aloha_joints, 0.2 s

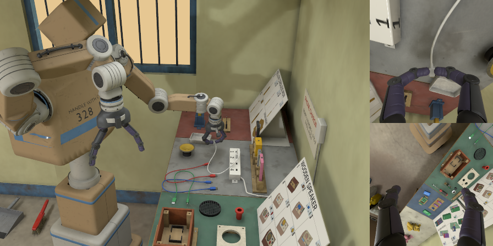R joints 145 31 -115 107 -84 45 107, 342 -259 1251, 0 0 -100, 64 77 0, 126, tips 0 -74 146, 0 74 147. L joints 25 23 17 60 -26 -89 33, 396 539 837, -5 20 -98, -85 -53 -6, 7, tips 0 13 129, 0 -11 130. Torso joints 613. Base. Camera 858 -1056 1854, -32 82 -48, 93 36 -1
[0.440, 0.399, 0.296, 1.051, -0.455, -1.551, 0.577, 0.06, 0.000, 0.013, 0.129, 0.000, -0.011, 0.130, 2.527, 0.547, -2.015, 1.865, -1.463, 0.779, 1.874, 1.00, 0.000, -0.074, 0.146, 0.000, 0.074, 0.147, 0.613, 0.000, 0.000, 0.000]

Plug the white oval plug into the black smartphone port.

[0.290, 0.316, 0.477, 1.409, -0.529, -1.566, 0.573, 0.00, 0.000, 0.004, 0.124, 0.000, 0.003, 0.121, 2.527, 0.547, -2.015, 1.866, -1.462, 0.778, 1.875, 1.00, 0.000, -0.074, 0.146, 0.000, 0.074, 0.147, 0.613, 0.000, 0.000, 0.000]
